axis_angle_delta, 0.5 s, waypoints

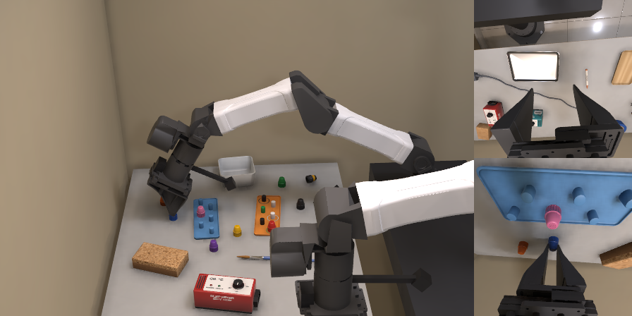R 651 -301 27, 50 0 -86, 1 100 0, 16. L 306 302 190, 1 0 -100, -2 100 0, 75. Camera 469 1142 1044, 2 -85 -52, -100 0 -4

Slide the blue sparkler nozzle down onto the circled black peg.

right position: -1.7 -0.4 3.9; rotation: -0.02 1.00 0.05 1.1; gripper: 0.6
left position: 0.0 0.0 0.0
